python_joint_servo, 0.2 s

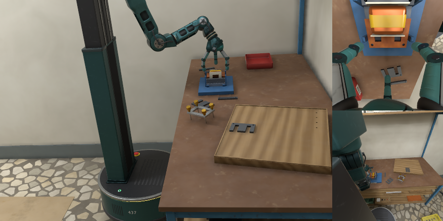R joints -28 12 97 -32 -85 -129, 467 137 92, 0 0 -100, -89 46 0, 121, tips 0 -69 152, 60 35 152, -59 34 152. Torso joints 721. Base. Camera 622 -1857 774, -20 88 -42, 98 18 -10
arm.servo_j([-0.483, 0.216, 1.691, -0.558, -1.476, -2.253])
arm.gripper.move(0.121)
arm.move_thumb(0.000, -0.069, 0.152)
arm.move_index(0.060, 0.035, 0.152)
arm.move_middle(-0.059, 0.034, 0.152)
torso.move(0.721)
base.move(0.000, 0.000, 0.000)

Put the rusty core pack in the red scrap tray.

arm.servo_j([-0.482, 0.205, 1.635, -0.563, -1.418, -2.216])
arm.gripper.move(0.122)
arm.move_middle(-0.060, 0.035, 0.152)
